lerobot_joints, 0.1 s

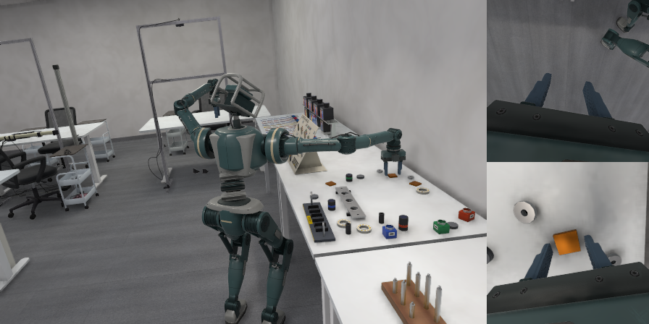R joints 90 80 -94 46 -87 87 -58, 362 -715 22, 1 0 -100, 41 -91 0, 56. L joints 149 50 -129 76 -58 109 -50, 440 380 317, -1 0 -100, -93 -37 1, 56. Torso joints 320. Base. Camera -1496 -887 747, 82 47 -32, 46 -88 -11
{"right_j1.pos": 90.0, "right_j2.pos": 80.1, "right_j3.pos": -94.0, "right_j4.pos": 46.1, "right_j5.pos": -86.8, "right_j6.pos": 86.8, "right_j7.pos": -58.0, "right_grip.pos": 51, "left_j1.pos": 149.3, "left_j2.pos": 49.6, "left_j3.pos": -129.2, "left_j4.pos": 76.2, "left_j5.pos": -58.2, "left_j6.pos": 108.6, "left_j7.pos": -49.7, "left_grip.pos": 51, "t1.pos": 320.2, "forward.pos": 0.0, "left.pos": 0.0, "turn_left.pos": 0.0}

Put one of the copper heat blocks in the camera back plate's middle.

{"right_j1.pos": 89.1, "right_j2.pos": 80.1, "right_j3.pos": -94.1, "right_j4.pos": 46.1, "right_j5.pos": -86.2, "right_j6.pos": 85.9, "right_j7.pos": -58.1, "right_grip.pos": 51, "left_j1.pos": 149.3, "left_j2.pos": 49.6, "left_j3.pos": -129.2, "left_j4.pos": 76.2, "left_j5.pos": -58.2, "left_j6.pos": 108.6, "left_j7.pos": -49.7, "left_grip.pos": 51, "t1.pos": 320.2, "forward.pos": -0.1, "left.pos": 0.0, "turn_left.pos": 0.0}
